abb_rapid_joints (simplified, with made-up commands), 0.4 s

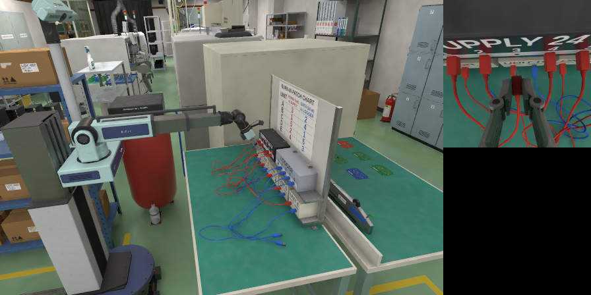R joints -4 89 153 153 -2 -59 4, 927 51 190, 50 1 -87, 0 -100 0, 14. Torso joints 715. Base. Camera 505 -1264 861, 14 89 -44, 98 -18 -4
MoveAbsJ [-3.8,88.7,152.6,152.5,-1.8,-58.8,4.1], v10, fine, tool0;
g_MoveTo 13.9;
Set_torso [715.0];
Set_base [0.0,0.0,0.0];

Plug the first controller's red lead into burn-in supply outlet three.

MoveAbsJ [-3.6,88.5,154.9,154.9,-1.6,-58.5,3.6], v30, fine, tool0;
g_MoveTo 0.0;
Set_base [0.2,0.0,0.0];
